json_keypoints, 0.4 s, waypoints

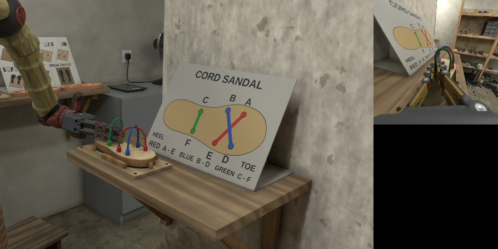R 619 209 64, 28 -96 -7, -95 -29 15, 5. Camera -31 -711 407, 69 67 -26, 71 -71 4
{"arm": {"points": [586.0, 324.1, 72.7, 631.0, 212.7, 62.7, 607.8, 205.7, 66.3]}}

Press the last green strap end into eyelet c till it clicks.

{"arm": {"points": [588.5, 325.0, 73.3, 640.6, 215.7, 62.2, 603.2, 204.4, 68.1]}}
